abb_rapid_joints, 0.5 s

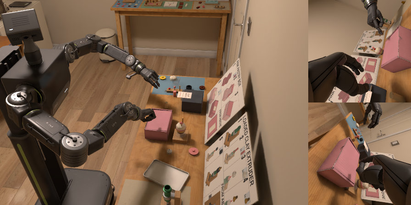R joints 78 34 -92 107 47 -42 8, 544 2 118, 44 -2 -90, 29 95 12, 0, tips 27 66 79, 24 92 102, 5 34 54, -8 32 49, -18 32 46. L joints 15 76 -30 112 118 -10 -73, 531 283 146, 66 -16 -73, -42 73 -54, 29, tips 13 -18 104, 20 -59 105, 5 -60 105, -8 -34 55, -18 -33 50. Torso joints 701. Base. Camera 737 -993 1029, -14 78 -61, 99 14 -4
T_ROB_R: MoveAbsJ [78.2,34.3,-92.0,106.5,47.1,-41.9,7.9], vmax, fine, tool0;
T_ROB_R: g_MoveTo 0.0;
T_ROB_R: Set_thumb [27.1,65.6,79.3];
T_ROB_R: Set_index [24.4,92.1,102.2];
T_ROB_R: Set_middle [4.5,34.1,53.7];
T_ROB_R: Set_ring [-7.9,31.6,49.3];
T_ROB_R: Set_little [-18.2,31.8,46.1];
T_ROB_L: MoveAbsJ [14.6,76.4,-30.3,112.4,117.6,-9.6,-72.9], vmax, fine, tool0;
T_ROB_L: g_MoveTo 28.6;
T_ROB_L: Set_thumb [12.9,-18.3,104.2];
T_ROB_L: Set_index [19.7,-59.1,104.9];
T_ROB_L: Set_middle [5.2,-59.9,104.9];
T_ROB_L: Set_ring [-8.1,-33.8,55.0];
T_ROB_L: Set_little [-17.6,-32.6,49.6];
Set_torso [701.1];
Set_base [0.0,0.0,0.0];

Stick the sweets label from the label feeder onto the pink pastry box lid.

T_ROB_R: MoveAbsJ [79.0,42.5,-92.4,105.7,53.9,-31.2,-0.7], vmax, fine, tool0;
T_ROB_R: Set_thumb [27.0,65.7,79.3];
T_ROB_R: Set_index [24.9,91.7,101.8];
T_ROB_R: Set_middle [4.5,34.1,53.6];
T_ROB_R: Set_ring [-7.9,31.6,49.2];
T_ROB_R: Set_little [-18.1,31.8,46.1];
T_ROB_L: MoveAbsJ [4.2,53.4,-12.9,99.6,126.4,-11.8,-81.8], vmax, fine, tool0;
T_ROB_L: g_MoveTo 31.2;
T_ROB_L: Set_thumb [12.9,-17.2,104.6];
T_ROB_L: Set_index [19.8,-61.1,104.7];
T_ROB_L: Set_middle [5.2,-60.9,105.4];
T_ROB_L: Set_ring [-9.0,-33.8,55.4];
T_ROB_L: Set_little [-17.3,-32.5,49.1];
Set_base [0.0,0.1,0.0];
